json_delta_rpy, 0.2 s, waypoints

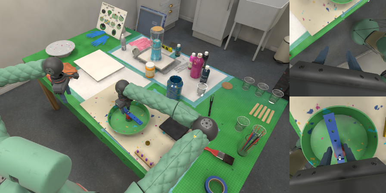R 682 30 114, 1 0 -100, 93 -37 0, 37. L 497 280 317, 0 -1 -100, -92 -39 0, 57. Base. Camera 8 -401 1061, 64 28 -72, 40 -92 0

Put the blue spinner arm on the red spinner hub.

{"right": {"position": {"x": 0.3, "y": -0.3, "z": 0.9}}, "left": {"rotation": {"roll": 0.1, "pitch": 0.0, "yaw": 0.0}}}
